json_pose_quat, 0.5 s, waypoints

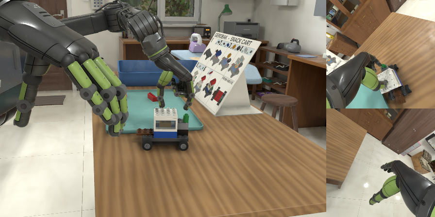R 402 -423 1046, 1 0 -100, 100 0 1, 96, tips 15 -12 123, 21 106 124, 4 106 125, -13 107 122, -28 104 102. L 527 53 921, -9 -1 -100, -99 -10 9, 32, tips 15 -14 124, 15 -79 125, 6 -44 75, -10 -40 66, -21 -39 60. Base. Camera 528 -783 1180, -4 95 -31, 100 4 2
{"right": {"position": [0.402, -0.423, 1.046], "rotation": [0.004, 0.707, 0.707, 0.003], "gripper": 0.096, "thumb": [0.015, -0.012, 0.123], "index": [0.021, 0.106, 0.124], "middle": [0.004, 0.106, 0.125], "ring": [-0.013, 0.107, 0.122], "little": [-0.028, 0.104, 0.102]}, "left": {"position": [0.527, 0.053, 0.921], "rotation": [0.036, 0.741, -0.670, -0.030], "gripper": 0.032, "thumb": [0.015, -0.014, 0.124], "index": [0.015, -0.079, 0.125], "middle": [0.006, -0.044, 0.075], "ring": [-0.010, -0.040, 0.066], "little": [-0.021, -0.039, 0.060]}, "base": [0.000, 0.000, 0.000]}

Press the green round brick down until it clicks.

{"left": {"position": [0.528, 0.053, 0.918], "rotation": [0.037, 0.739, -0.672, -0.028], "gripper": 0.033, "index": [0.015, -0.080, 0.125], "middle": [0.006, -0.044, 0.074], "ring": [-0.010, -0.041, 0.066], "little": [-0.021, -0.039, 0.059]}}
